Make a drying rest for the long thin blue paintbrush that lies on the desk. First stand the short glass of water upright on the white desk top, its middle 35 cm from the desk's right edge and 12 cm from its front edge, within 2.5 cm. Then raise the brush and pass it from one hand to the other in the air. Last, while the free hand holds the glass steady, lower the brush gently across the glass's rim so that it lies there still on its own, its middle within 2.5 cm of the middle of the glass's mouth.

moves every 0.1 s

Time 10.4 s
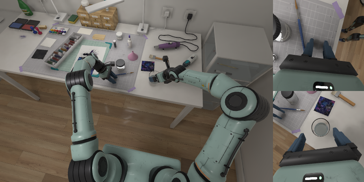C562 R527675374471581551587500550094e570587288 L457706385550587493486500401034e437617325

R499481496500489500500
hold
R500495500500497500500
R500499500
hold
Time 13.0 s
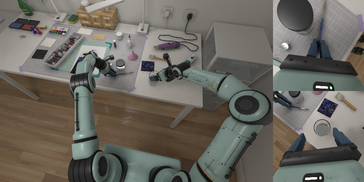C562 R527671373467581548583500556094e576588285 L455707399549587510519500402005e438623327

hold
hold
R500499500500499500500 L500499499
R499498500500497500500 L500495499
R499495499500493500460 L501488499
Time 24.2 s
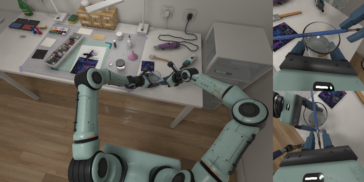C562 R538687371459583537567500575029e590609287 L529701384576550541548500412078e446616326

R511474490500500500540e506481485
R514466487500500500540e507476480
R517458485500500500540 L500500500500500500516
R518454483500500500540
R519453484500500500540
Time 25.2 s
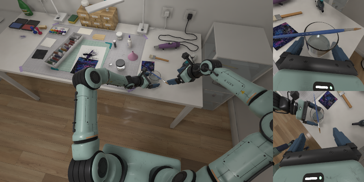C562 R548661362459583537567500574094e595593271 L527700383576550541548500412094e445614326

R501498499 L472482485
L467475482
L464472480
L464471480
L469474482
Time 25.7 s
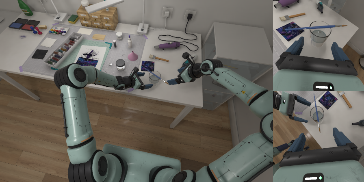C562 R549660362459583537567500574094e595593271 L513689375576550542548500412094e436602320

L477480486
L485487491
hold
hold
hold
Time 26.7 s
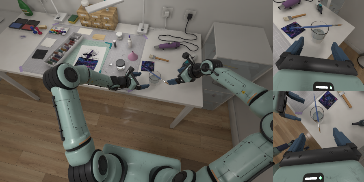C562 R549660362459583537567500574094e595593271 L508685372576550541548500412094e431596316

hold
hold
hold
hold
hold
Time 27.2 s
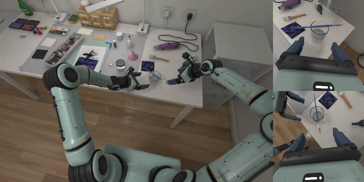C562 R549660362459583537567500574094e595593271 L508685372576550541548500412094e431596316

done
